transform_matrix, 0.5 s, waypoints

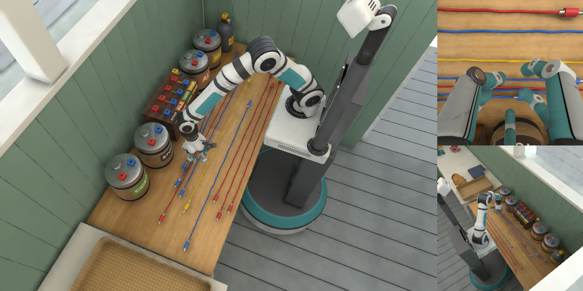R 426 340 117, -19 0 -98, 79 60 -15, 52, tips 0 -23 147, 37 -12 147, 13 18 147, -33 45 149, -37 -12 147. Base. Camera 69 965 1395, 20 -47 -86, -92 -38 0
matrix: -0.590 0.786 -0.185 0.426 0.800 0.600 -0.004 0.340 0.108 -0.150 -0.983 0.117; gripper: 0.052; thumb: 0.000 -0.023 0.147; index: 0.037 -0.012 0.147; middle: 0.013 0.018 0.147; ring: -0.033 0.045 0.149; little: -0.037 -0.012 0.147
base: 0.000 0.000 0.000

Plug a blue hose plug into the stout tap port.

gripper: 0.032; ring: -0.014 0.021 0.147
